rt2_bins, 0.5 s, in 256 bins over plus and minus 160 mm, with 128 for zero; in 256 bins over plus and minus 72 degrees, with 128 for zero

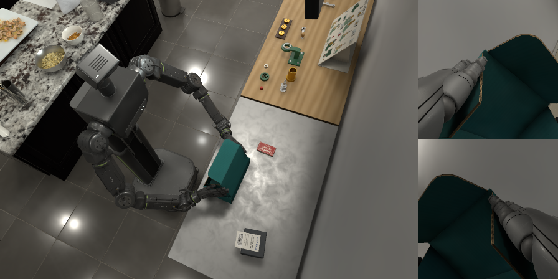R 546 -79 169, 18 98 -1, 88 -16 45, 28, tips 49 87 62, 23 125 76, 5 131 83, -15 124 79, -34 105 68. L 551 81 169, 13 -99 -1, -88 -11 -46, 28, tips 47 -87 62, 24 -125 75, 4 -131 83, -14 -123 80, -34 -102 71. Base. Camera 801 -444 1549, -24 36 -90, 91 40 -9

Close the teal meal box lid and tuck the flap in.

0 125 119 124 119 125 140 187 126 128 129 127 124 131 128 128 129 128 128 128 129 127 132 125 136 123 138 126 116 217 128 128 128 128 130 130 128 128 128 128 129 129 129 125 128 128 128 128
